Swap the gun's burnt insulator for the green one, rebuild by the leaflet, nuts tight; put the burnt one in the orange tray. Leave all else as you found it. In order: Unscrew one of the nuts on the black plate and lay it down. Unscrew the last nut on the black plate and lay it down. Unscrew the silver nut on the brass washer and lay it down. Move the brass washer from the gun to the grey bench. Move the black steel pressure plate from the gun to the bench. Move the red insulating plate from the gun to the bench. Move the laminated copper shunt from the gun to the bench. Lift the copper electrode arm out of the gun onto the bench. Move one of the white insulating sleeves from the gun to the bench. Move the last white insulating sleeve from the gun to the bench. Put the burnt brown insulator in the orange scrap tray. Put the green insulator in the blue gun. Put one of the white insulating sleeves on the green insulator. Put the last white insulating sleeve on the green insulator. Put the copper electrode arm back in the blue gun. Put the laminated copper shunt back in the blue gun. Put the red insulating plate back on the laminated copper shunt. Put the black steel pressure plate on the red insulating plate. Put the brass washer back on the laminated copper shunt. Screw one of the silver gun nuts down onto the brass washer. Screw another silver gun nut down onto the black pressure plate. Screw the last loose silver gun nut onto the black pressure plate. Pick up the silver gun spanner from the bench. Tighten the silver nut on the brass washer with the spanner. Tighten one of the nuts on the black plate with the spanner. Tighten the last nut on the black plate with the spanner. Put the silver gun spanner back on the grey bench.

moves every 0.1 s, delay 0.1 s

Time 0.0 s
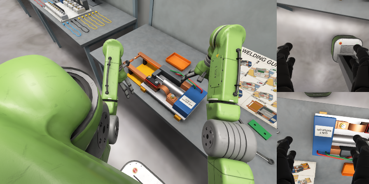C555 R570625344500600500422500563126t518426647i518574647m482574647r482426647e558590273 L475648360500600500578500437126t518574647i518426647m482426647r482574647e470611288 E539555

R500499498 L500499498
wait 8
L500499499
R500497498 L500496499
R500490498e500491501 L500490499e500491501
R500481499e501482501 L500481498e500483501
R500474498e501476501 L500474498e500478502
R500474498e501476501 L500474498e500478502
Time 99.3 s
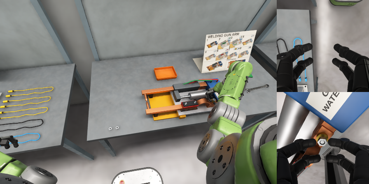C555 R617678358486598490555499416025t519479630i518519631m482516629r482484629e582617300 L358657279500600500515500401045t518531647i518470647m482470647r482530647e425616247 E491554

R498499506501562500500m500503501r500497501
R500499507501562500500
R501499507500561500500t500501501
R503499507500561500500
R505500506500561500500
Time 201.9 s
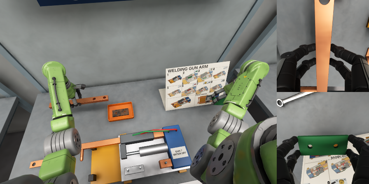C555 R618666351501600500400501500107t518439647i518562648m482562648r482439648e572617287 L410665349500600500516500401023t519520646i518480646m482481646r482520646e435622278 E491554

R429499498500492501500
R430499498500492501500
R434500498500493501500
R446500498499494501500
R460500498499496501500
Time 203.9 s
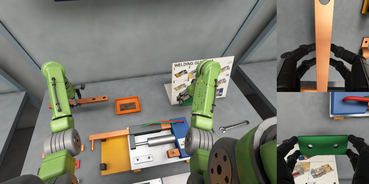C555 R575666351500600500401500484107t518439647i518562648m482562648r482439648e555622278 L410665349500600500516500401023t519520646i518480646m482481646r482520646e434622277 E491554

R501499498 B458554500
B457555500
B455558500
B454559500
B454559500
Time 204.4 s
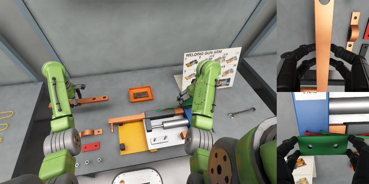C555 R576666351500600500401500484107t518439647i518562648m482562648r482439648e553622276 L410665349500600500516500401023t519520646i518480646m482481646r482520646e432622275 E491554

B456558500
B458556499
B459553499
B462548500
B466544500
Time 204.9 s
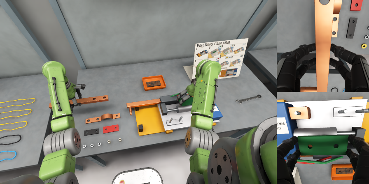C555 R576665352500600500401500484107t518439647i518562648m482562648r482439648e555622277 L411665349500600500516500401023t519520646i518480646m482481646r482520646e434622276 E491554

B470539500
B475532500
B479526500
B485519500
B491512500
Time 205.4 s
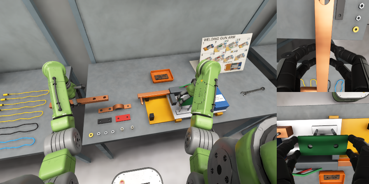C555 R576665352500600500401500484107t518439647i518562648m482562648r482439648e557622280 L411665350500600500516500401023t519520646i518480646m482481646r482520646e436622280 E491554

hold
hold
hold
hold
hold
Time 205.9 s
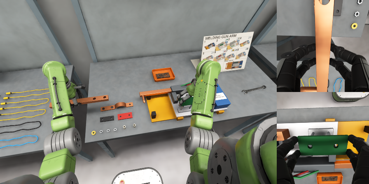C555 R576666352500600500401500484107t518439647i518562648m482562648r482439648e556622278 L411665349500600500516500401023t519520646i518480646m482480646r482520646e435622278 E491554

hold
hold
hold
hold
hold
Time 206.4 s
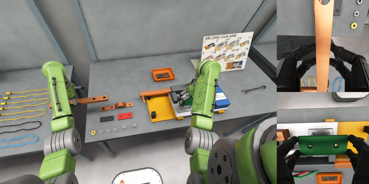C555 R576665352500600500401500484107t518439647i518562648m482562648r482439648e556622279 L411665349500600500516500401023t519520646i518480646m482481646r482520646e435622278 E491554

R502500499 L502493498
R504505498
R506511498
R505515499
R503515499
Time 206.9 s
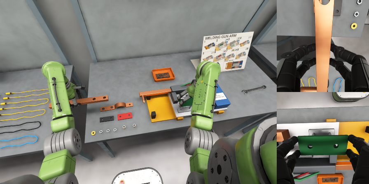C555 R577668352500600500401500484107t518439647i518562648m482562648r482439648e556623279 L411665349500600500516500401023t519520646i518480646m482481646r482520646e435622278 E491554

R502509499
R501503498 L501493499
hold
hold
hold
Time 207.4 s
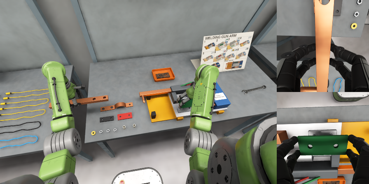C555 R577673352500600500401500484107t518439647i518562648m482562648r482439648e556625279 L411665349500600500516500401023t519520646i518480646m482481646r482520646e435622278 E491554

hold
R502503498
R502506498500499500500
R502505498
hold
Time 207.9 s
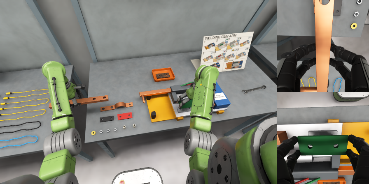C555 R578674352500600500401500484107t518439647i518562648m482562648r482439648e556626279 L411665349500600500516500401023t519520646i518480646m482481646r482520646e435622278 E491554

R501499498
hold
R500500498
R500505498
R501511498
R501516498
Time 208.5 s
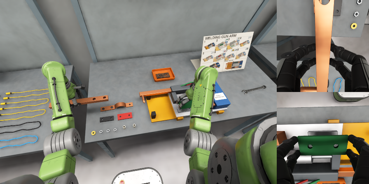C555 R578676352500600500401500483107t518439647i518562648m482562648r482439648e556627278 L411665349500600500516500401023t519520646i518480646m482481646r482520646e435622278 E491554

R501517499
R501518498
R500518498
R501518498
R501516498t500508501i500489501m500490501r500510501
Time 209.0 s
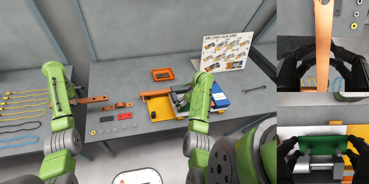C555 R578685352500600499401500483107t518439647i518562648m482562648r482439648e556630278 L411665349500600500516500401023t519520646i518480646m482481646r482520646e435622278 E491554

R501510498t500503501i500497501m500497501r500503501
Rt500499500i500501500m500501500r500499500
Rt500499500i500501500m500501500r500499500
Rt500498500i500501500m500501500r500498500
Rt500498500i500502500m500502500r500498500
Rt500496500i500504501m500504501r500496501
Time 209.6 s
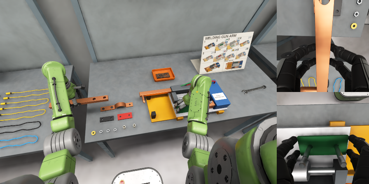C555 R578690352500600500401500484114t518435647i518565648m482565648r482435648e556632278 L411665349500600500516500401023t519520646i518480646m482481646r482520646e435622278 E491554

Rt500495500i500503500m500504500r500497500
Ri500502499m500502499r500498499
Ri500501499r500499499
Rt500499499m500501499r500498499
Ri500501499r500498499
hold
Ri500501500
Ri500501500
R501497498
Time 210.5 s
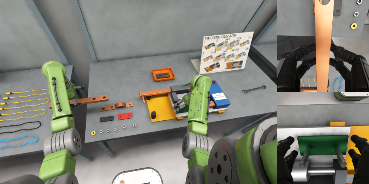C555 R578690352500600500401500483123t518430646i518569647m482569647r482431647e556632277 L411665349500600500516500401023t519520646i518480646m482481646r482520646e435622278 E491554

R501486498
R501473498
R501461499
R498456498t500504500i500497500m500498499r500503500
R486461495500494500500t500509500i500492500m500493499r500508500
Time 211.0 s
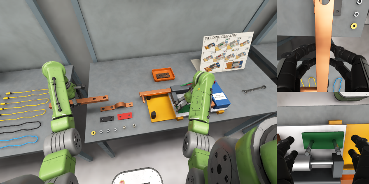C555 R578678352500600500401500484123t518430646i518569647m482569647r482431647e556627278 L411665349500600500516500401023t519520646i518480646m482481646r482520646e435622278 E491554

R470472492501487501500t500512500i500488500m500489500r500512500
R452489492502480501500t500510500i500489500m500488500r500511500
R440501495502475502500t500507500i500489500m500488500r500511500
R433508500502472502500t500505500i500489500m500488500r500512500
R430510502502471502500t500505500i500489499m500488497r500512499
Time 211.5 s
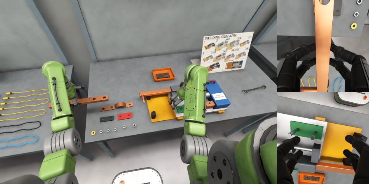C555 R556670350499600503411500455092t518445647i518553647m482552647r482447647e549627273 L411665349500600500516500401023t519520646i518480646m482481646r482520646e435622278 E491554

R429511494502472503500t500506500i500489494m500488492r500512493
R429512483502472504500t500508500i500488489m500487487r500512488
R431513473502472504500t500509498i500487486m500488488r500512486e489506483
R433512467502472504500t500509494i500489490m500489492r500511491e491506482
R436512462502473504500t500509490i500490494m500490496r500510495e494506482
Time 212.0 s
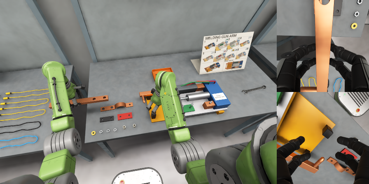C555 R520677344494600504443500418060t518457645i518533634m482532633r482468633e543630266 L411665349500600500516500401023t519520646i518480646m482481646r482520646e435623278 E491554

R439514460501473504500t500511487i500491498m500491498r500509498e495507485
R439516467501472504500t500510490i500494499e492505494
R439521476501471505500t500508495i500495500m500497500r500504500
R443530481501472505500t500507498
R451536483500475504500t500507499
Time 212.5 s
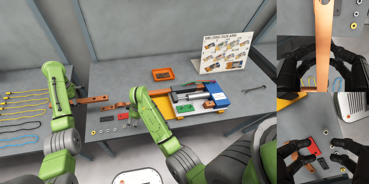C555 R488685329487599501489500401034t518472631i518522631m482522630r482478631e538632264 L411664349500600500516500401023t519520646i518480646m482481646r482520646e435622279 E491554

R464534486500480504500t500504499i500498499m500498499r500502499
R476525489500485504500t500504499i500495498m500494498r500506498
R488514493500492503500t500499500i500499500m500499500r500501500
Rt500501499i500498499m500498499r500502499
R501500499501500501500t500501501i500503501m500503501r500497501
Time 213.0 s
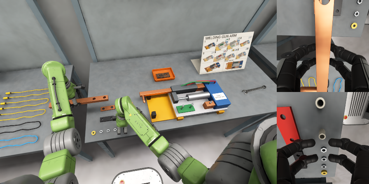C555 R473698324484599496516499401025t518478630i518519630m482518630r482482630e534635266 L411664349500600500516500401023t519520646i518480646m482481646r482520646e436622278 E491554

R502499499t500501501
R502500499
R502506499
R502513499
R502517498
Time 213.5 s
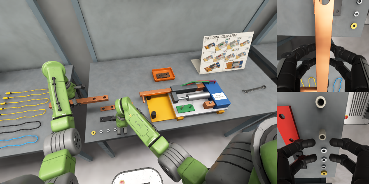C555 R473700324483599497516500401026t518479631i518521630m482521630r482479630e534635266 L411664349500600500516500401023t519520646i518480646m482481646r482520646e436622278 E491554

R502516499
R502510498
hold
hold
Rt500504500i500497500m500498500r500503500
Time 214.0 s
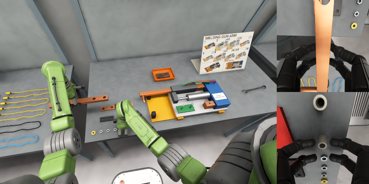C555 R474706324483599497516500401026t518479631i518521630m482521630r482479630e534636266 L411664349500600500516500401023t519520646i518480646m482481646r482520646e436622278 E491554

Rt500506500i500495500m500495500r500505500
hold
Rt500503500i500495500m500495500r500505500
Rt500502500i500495500m500495500r500505500
Rt500503500i500495500m500495500r500505500
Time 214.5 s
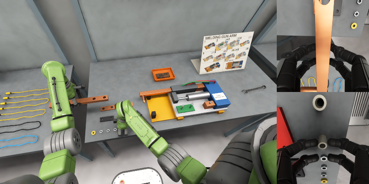C555 R474706324483599497516500401015t518485631i518515630m482515630r482485630e534636266 L411665349500600500516500401023t519520646i518480646m482481646r482520646e436622278 E491554

Rt500503500i500498500m500495500r500505500
Rt500500499i500498499m500499499r500501499
Rt500502497i500494496m500496497r500504497
Rt500505496i500490494m500493495r500507495
hold
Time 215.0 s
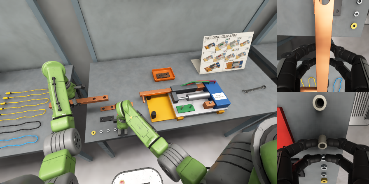C555 R474706324483599497516500401012t518485630i518513630m482511629r482490629e534636266 L411664349500600500516500401023t519520646i518480646m482481646r482520646e436622278 E491554

Rt500507497i500490496m500494498r500506498
hold
Rt500507497i500489496
Ri500489495m500495498r500505498
hold
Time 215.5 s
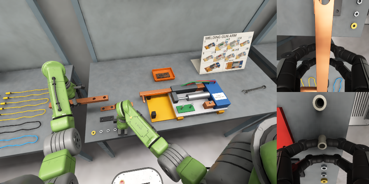C555 R474706324483599497516500401010t518486630i518512630m482506628r482494628e534636266 L411664349500600500516500401023t519520646i518480646m482481646r482520646e436622278 E491554

hold
R502499499
R503499499
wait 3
R501494499
R501487499
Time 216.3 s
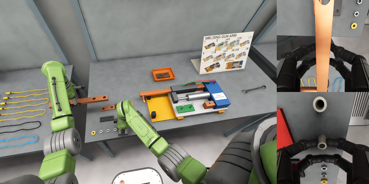C555 R474706324483599497516500401010t518486630i518512631m482506628r482494628e534636266 L411664349500600500516500401023t519520646i518480646m482481646r482520646e436622278 E491554

R502478499
R505471499
R515466502
R527465506
R541463510
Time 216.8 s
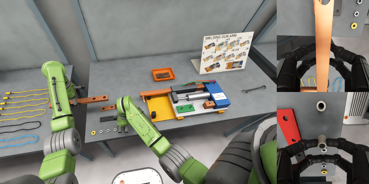C555 R478693325483598498516500401010t518486630i518512631m482506628r482494628e537634265 L411665349500600500516500401023t519520646i518480646m482481646r482520646e436622278 E491554

R552463513
R559468516
R562476519
R564483526
R565487532
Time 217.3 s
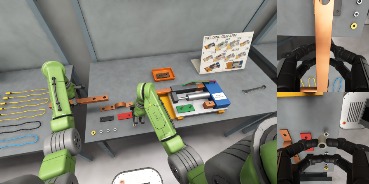C555 R501678333482598498516501401010t518486630i518512631m482506628r482494628e542630263 L411664349500600500516500401023t519520646i518480646m482481646r482520646e435622278 E491554

R566488532
R569489527
R572488515
R572488505
R569490500
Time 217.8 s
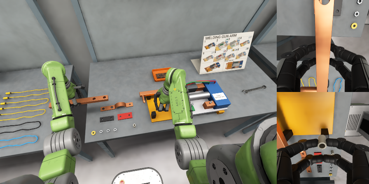C555 R538672346482598497516500401010t518486630i518512631m482506628r482494628e549623271 L411665349500600500516500401023t519520646i518480646m482481646r482520646e435622278 E491554

R565491502e516486513
R554495505e515487516
R542500508
R526509505
R512513502
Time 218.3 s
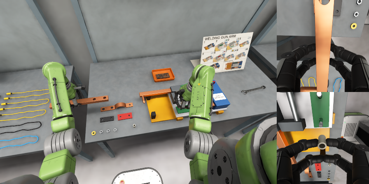C555 R564671350482598497516500401010t518486630i518512631m482506628r482494628e556620278 L411666349500600500516500401023t519520646i518480646m482481646r482520646e435623278 E491554

R504510498
hold
R501499497
hold
hold
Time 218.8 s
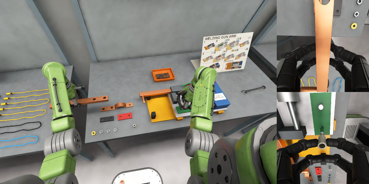C555 R566674350483598497516500401010t518486630i518512631m482506628r482494628e556621277 L411666349500600500516500401023t519520646i518480646m482481646r482520646e435623278 E491554

hold
R500502499
R500505499
R500506498
R500505498
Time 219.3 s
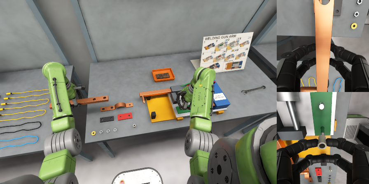C555 R566676350483599497516500401010t518486630i518512631m482506628r482494628e556622277 L411666349500600500516500401023t519520646i518480646m482481646r482520646e435623278 E491554

hold
R501502498
hold
hold
R501504498
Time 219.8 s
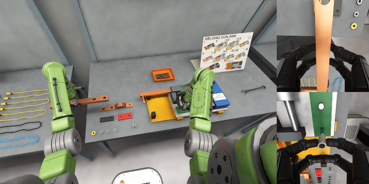C555 R566677350483599497516500401010t518486630i518512631m482506628r482494628e556623277 L411666349500600500516500401023t519520646i518480646m482481646r482520646e435623278 E491554

R501509497
R501513498
R501515498t500506498m500496498r500504498
R501516498
R501516498t500506497
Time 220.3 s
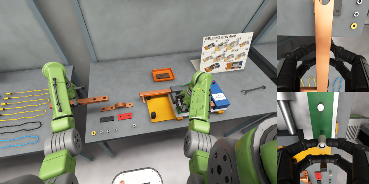C555 R565684350483598497516500401010t518486631i518512631m482506628r482494628e555625277 L411666349500600500516500401023t519520646i518480646m482481646r482520646e435623278 E491554

R501515499i499490494
R501514498t500504498i500493496m500497499r500503499
R501509498t500501500i500497499m500499500r500501500
Rt500499500i500501500m500501500r500499500
Rt500499500i500501500
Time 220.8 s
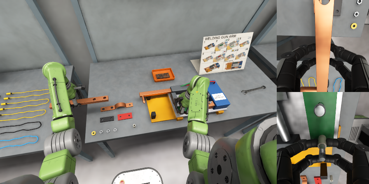C555 R566690350483598497516500401011t518486631i518512631m482507629r482494629e555627277 L411666349500600500516500401023t519520646i518480646m482481646r482520646e435623278 E491554

Rt500498500i500502500m500502500r500498500
Rt500497500i500502500m500503500r500497500
Rt500494500i500506500m500508500r500492500
Rt500494499i500507500m500511501r500489501
Rt500497500r500490502
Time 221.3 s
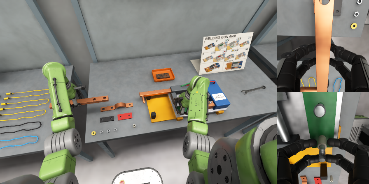C555 R566690350483599497516500401021t518480631i518517631m482512629r482488629e555628277 L411666349500600500516500401023t519520646i518480646m482481646r482520646e435623278 E491554

Rm500506502
Rt500501500m500503501
hold
Rr500499500
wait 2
R501486498
R500473498
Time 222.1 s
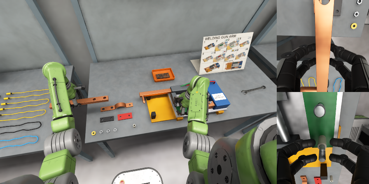C555 R566690350483598497516500401026t518479631i518521631m482520630r482479631e555627277 L411666349500600500516500401023t519520646i518480646m482481646r482520646e435623278 E491554

R499461498
R495458496
R477469491
R457486487
R442502489
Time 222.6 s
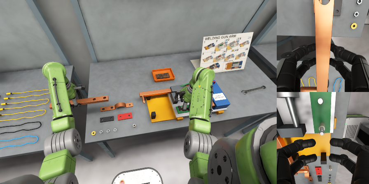C555 R562674349483599498516501401026t518479631i518521631m482521630r482479631e554622275 L411666349500600500516500401023t519520646i518480646m482481646r482520646e435623278 E491554

R437508495
R433511495
R431512490
R431512479
R433512470
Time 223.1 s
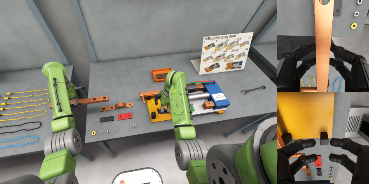C555 R526678344484599497516500401026t518479631i518521631m482521630r482479631e545628269 L411666349500600500516500401023t519520646i518480646m482481646r482520646e435623278 E491554

R436513462
R441516461
R449526468
R458536480
R473538489
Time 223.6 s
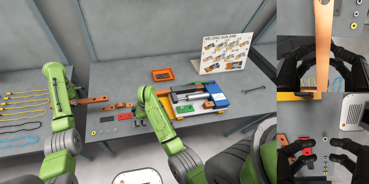C555 R498686330484599497516500401026t518479631i518521631m482521630r482479631e542633262 L411666349500600500516500401023t519520646i518480646m482481646r482520646e436623278 E491554

R486532494
R496518497
R500506498
hold
hold
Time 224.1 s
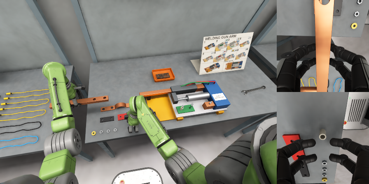C555 R489699327483599497516500401026t518479631i518521631m482521630r482479631e541637262 L411666349500600500516500401023t519520646i518480646m482481646r482520646e436623278 E491554

R502507498
R502515498
R502518498
R502515499
R502509499
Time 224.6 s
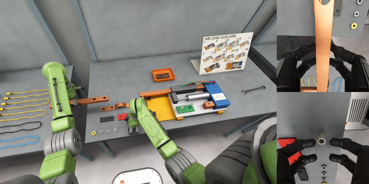C555 R490704327483599497516500401026t518479631i518521631m482521630r482479631e541638262 L411666349500600500516500401023t519520646i518480646m482481646r482520646e436623278 E491554

hold
hold
Rt501503500i500497500m500498500r500503500
Rt501505500i500495500m500495500r500505500
Rt500505500i500495500r500505500
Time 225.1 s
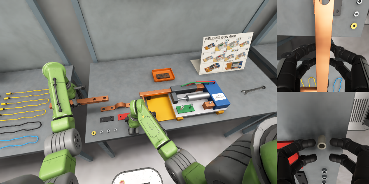C555 R490707327483599497516500401023t518481631i518520631m482520630r482481631e541639262 L411666349500600500516500401023t519520646i518480646m482481646r482520646e436623278 E491554

Ri500495500m500495500r500505500
Rt500503500i500495500m500495500r500505500
Ri500495500m500495500r500505500
Rt500499500i500499500m500495500r500505500
Rt500501498i500496497m500498498r500502498
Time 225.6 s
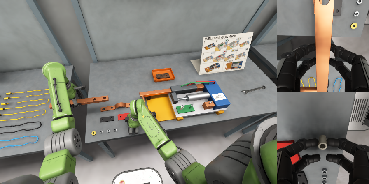C555 R490707327483599497516500401013t519485631i518514631m482513630r482487631e541639262 L411666349500600500516500401023t519520646i518480646m482481646r482520646e436623278 E491554

Rt500504496i500493495m500495496r500505496
Rt500507496i500490494m500493495r500507495
hold
Rt500507498i500489496m500495498r500505498
hold
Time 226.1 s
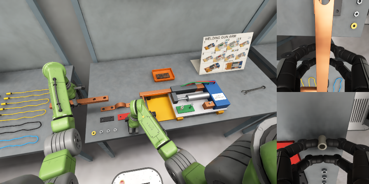C555 R490707327483599497516500401010t518486629i518512630m482506627r482494627e541639262 L411666349500600500516500401023t519520646i518480646m482481646r482520646e436623278 E491554

Rt500504498i500492497m500498500r500502500
Rt500503499i500495497m500501501r500500501
Rm500501501
hold
hold
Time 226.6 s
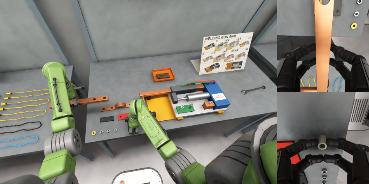C555 R490707327483599497516500401011t519486631i518513631m482508628r482493628e541639262 L411666349500600500516500401023t519520646i518480646m482481646r482520646e436623278 E491554

hold
hold
R501494498
R501488498
R502478499
R503468500
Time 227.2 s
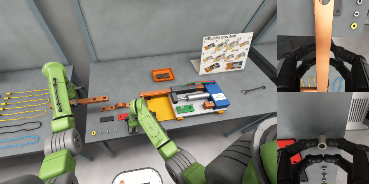C555 R490702327483599497516500401011t519486631i518513631m482508628r482493628e541638262 L411666349500600500516500401023t519520646i518480646m482481646r482520646e436623278 E491554

R507455501i500494498m500499500
R515448503t500504498i500493497m500498499r500502499
R531452510t500505497i500492496m500497498r500503498
R547463519t500506497i500491495m500496498r500504498
R559475530i500490495m500495498r500504498
